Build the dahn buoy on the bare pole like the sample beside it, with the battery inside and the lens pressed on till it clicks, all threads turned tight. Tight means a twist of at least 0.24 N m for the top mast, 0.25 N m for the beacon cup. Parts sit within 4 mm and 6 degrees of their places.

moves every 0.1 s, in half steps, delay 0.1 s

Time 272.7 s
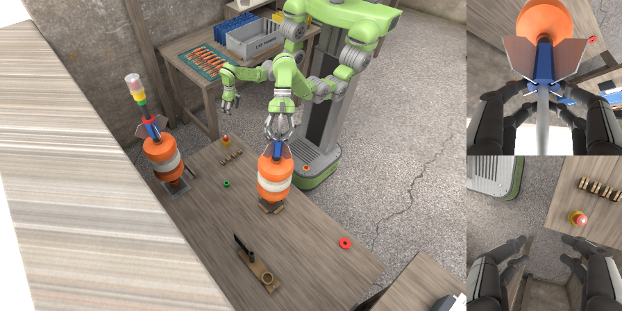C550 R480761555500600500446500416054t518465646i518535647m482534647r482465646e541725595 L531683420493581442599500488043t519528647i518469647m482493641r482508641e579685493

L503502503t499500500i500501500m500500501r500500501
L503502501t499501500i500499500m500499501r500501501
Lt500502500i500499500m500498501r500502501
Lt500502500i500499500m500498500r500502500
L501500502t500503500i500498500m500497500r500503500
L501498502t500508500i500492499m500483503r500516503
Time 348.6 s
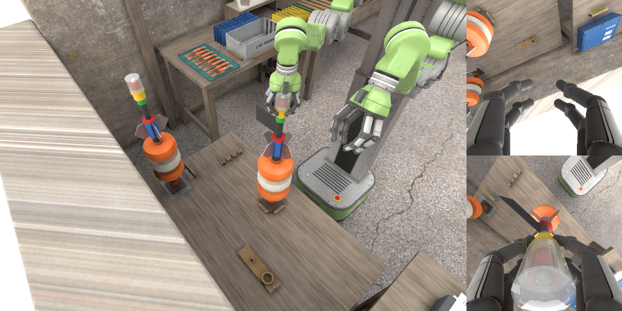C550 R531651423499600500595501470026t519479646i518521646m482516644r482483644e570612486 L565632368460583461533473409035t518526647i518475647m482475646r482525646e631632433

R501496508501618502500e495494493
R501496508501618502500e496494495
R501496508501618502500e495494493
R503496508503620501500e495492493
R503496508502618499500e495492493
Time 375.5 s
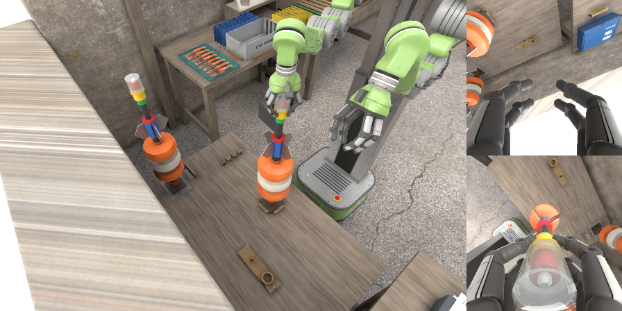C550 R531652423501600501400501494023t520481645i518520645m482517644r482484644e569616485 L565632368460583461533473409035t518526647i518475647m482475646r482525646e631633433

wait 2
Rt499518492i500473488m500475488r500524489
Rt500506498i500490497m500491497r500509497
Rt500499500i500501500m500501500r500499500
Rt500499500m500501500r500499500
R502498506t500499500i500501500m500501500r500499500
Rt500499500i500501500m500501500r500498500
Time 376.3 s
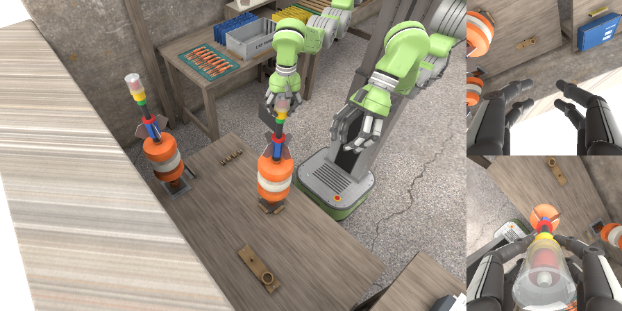C550 R531651423501600501400501496029t520478646i518522645m482520645r482481645e569616485 L565632368460583461533473409035t518526647i518475647m482475646r482525646e631633433

Rt500495500i500505500m500506500r500493500
Rt499491500i500509500m500511501r500488501
Rt499492501i500510501m500511502r500489502
Rt499496501i500505501m500507502
Rm500502501
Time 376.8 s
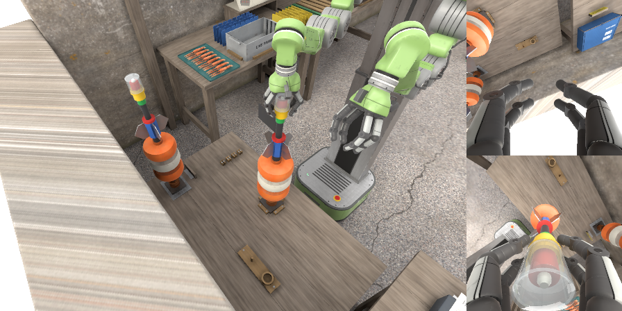C550 R531651423501600501400501497047t519469646i518532646m482530646r482470646e569616485 L565632368460583461533473409035t518526647i518475647m482475646r482525646e631633433

hold
Ri500499500
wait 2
R503486508t500494500i500505500m500506500r500495500
R502476512t500489500i500511500m500511500r500489500
R501478527t500487500i500513500m500513500r500487500
R500488547
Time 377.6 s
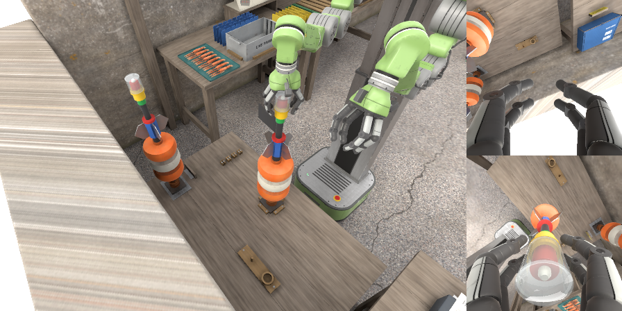C550 R531648425501600500400501497061t519461647i518538647m482538647r482462647e570613487 L565632368460583461533473409035t518526647i518475647m482475646r482525646e631633433

R499494573
R500496592
R499498596
R498502586500500500500
R498504552
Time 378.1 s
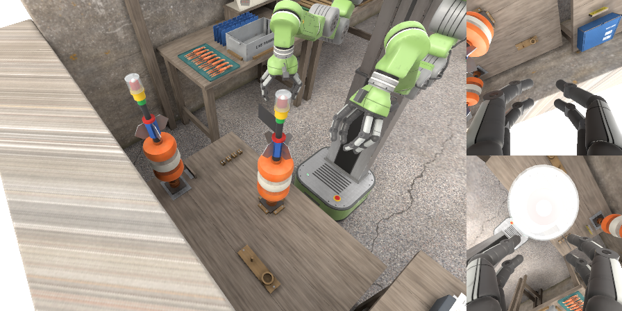C550 R531647444501600499400501497074t519455647i518545647m482545647r482455647e575613504 L565632368460583461533473409035t518526647i518475647m482475646r482525646e631633432

hold
hold
hold
hold
R502498506
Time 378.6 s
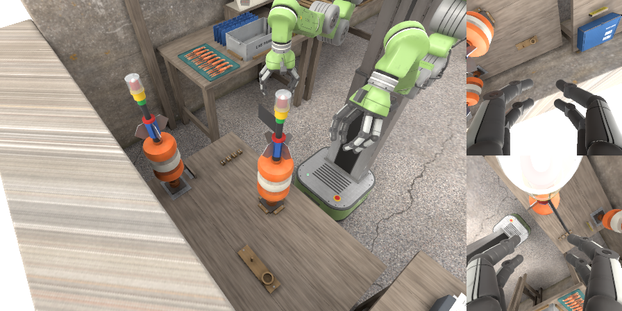C550 R530648448501600500400501497074t519455647i518545647m482545647r482455647e575613505 L565633368460583461533473409035t518526647i518475647m482475646r482525646e630633432

hold
hold
hold
hold
hold
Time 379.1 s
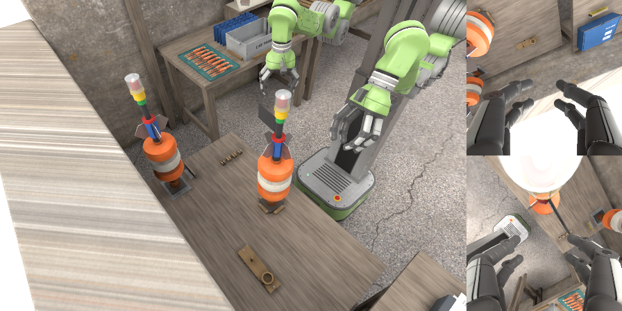C550 R530648449501600500400501497074t519455647i518545647m482545647r482455647e575613505 L565632368460583461533473409035t518526647i518475647m482475646r482525646e631633432

hold
hold
hold
hold
hold
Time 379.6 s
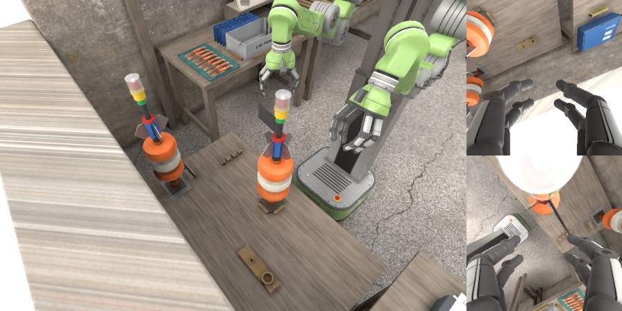C550 R530648448501600500400501497074t519455647i518545647m482545647r482455647e575613505 L565632368460583461533473409035t518526647i518475647m482475646r482525646e631633433

hold
hold
hold
hold
hold
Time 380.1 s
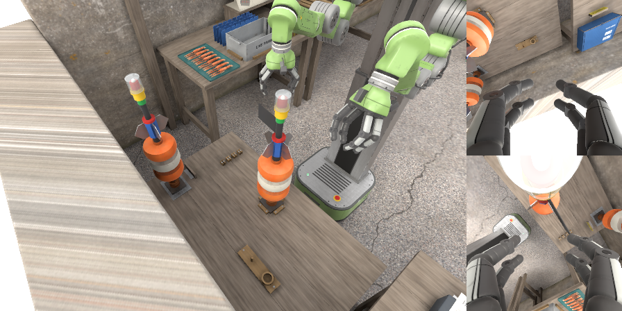C550 R530648449501600500400501497074t519455647i518545647m482545647r482455647e575613505 L565632368460583461533473409035t518526647i518475647m482475646r482525646e631633433

done
